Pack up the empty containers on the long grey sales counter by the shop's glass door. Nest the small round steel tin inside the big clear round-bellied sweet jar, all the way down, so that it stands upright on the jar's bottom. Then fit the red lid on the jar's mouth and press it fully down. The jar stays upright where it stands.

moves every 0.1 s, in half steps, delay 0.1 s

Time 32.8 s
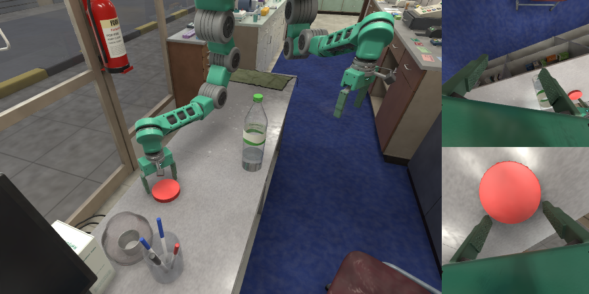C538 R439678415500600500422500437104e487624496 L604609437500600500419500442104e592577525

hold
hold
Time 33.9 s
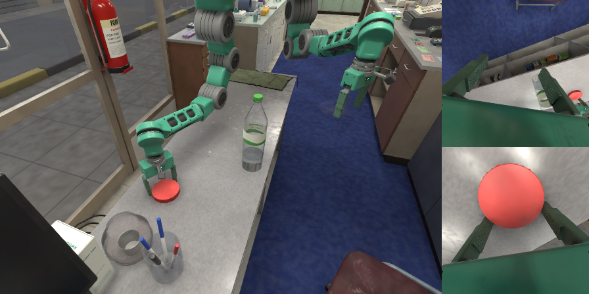C538 R439680414500600500422500437098e487624495 L604609437500600500419500442104e592577525

hold
R500476500
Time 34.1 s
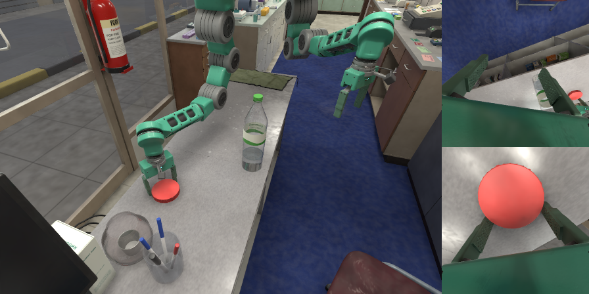C538 R439680414500600500422500437098e487624495 L604609437500600500419500442104e592577525

R498450495
R495424477
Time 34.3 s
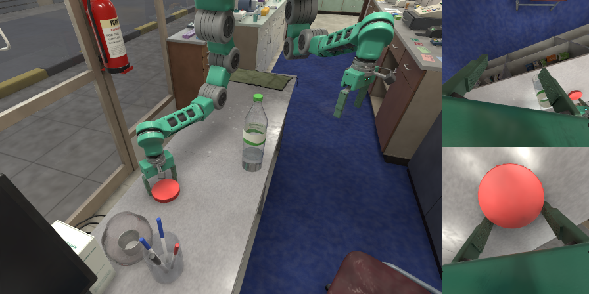C538 R439679414500600500422500437098e487624495 L604609437500600500419500442104e592577525

R489416458
R483412436
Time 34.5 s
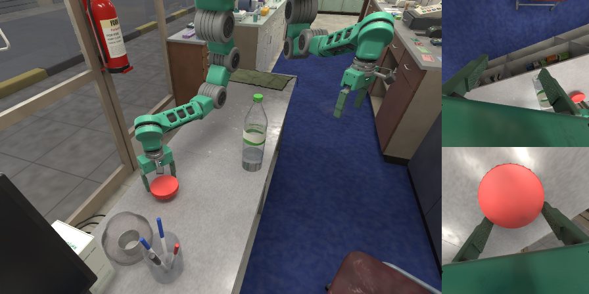C538 R439672413500600500422500437098e486623494 L604609437500600500419500442104e592577525

R479416422
R478422415
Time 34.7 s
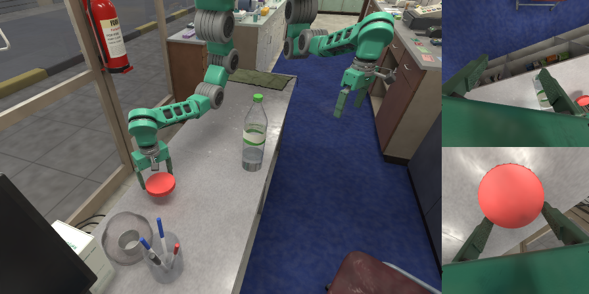C538 R437663407500600500422500438098e482620487 L604609437500600500419500442104e592577525

R478424412
R476434407
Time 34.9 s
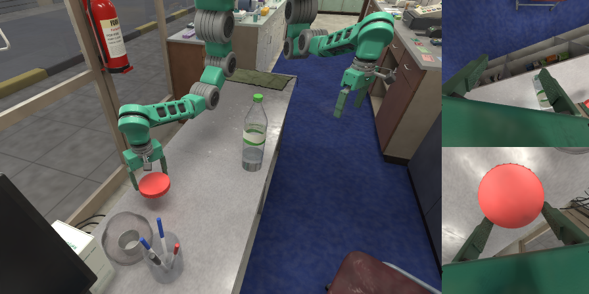C538 R435655398500600501422501437098e478615479 L604609437500600500419500442104e592577525

R473444400
R472460393
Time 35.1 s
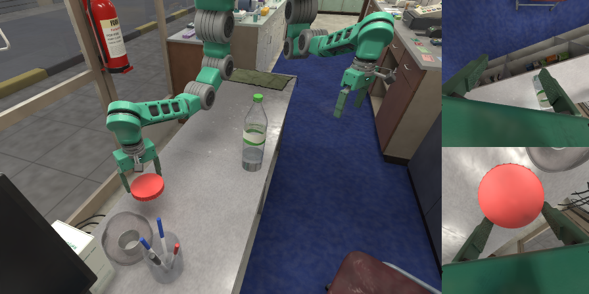C538 R432649390501600501422501437098e474610470 L604609437500600500419500442104e592577525

R470474392
R472490393e468442416
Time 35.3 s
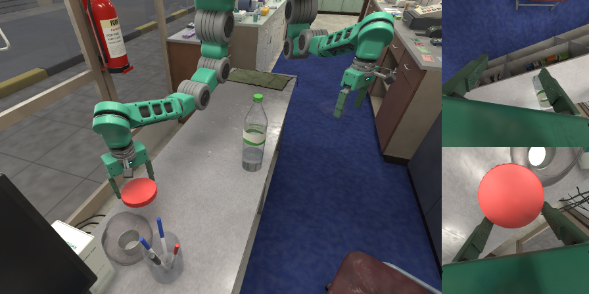C538 R430644379501600501422501437098e470605460 L604609437500600500419500442104e592577525

R474500401
R481508423
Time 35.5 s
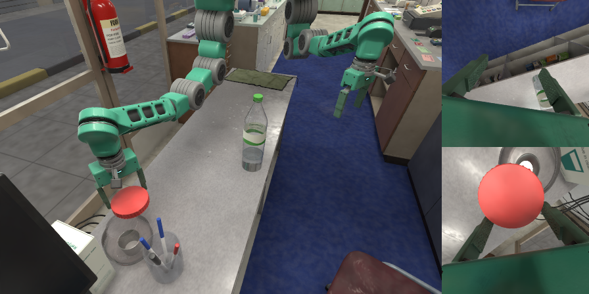C538 R427642368501600501422501437098e466599451 L604609437500600500419500442104e592577525

R485510448
R493510476
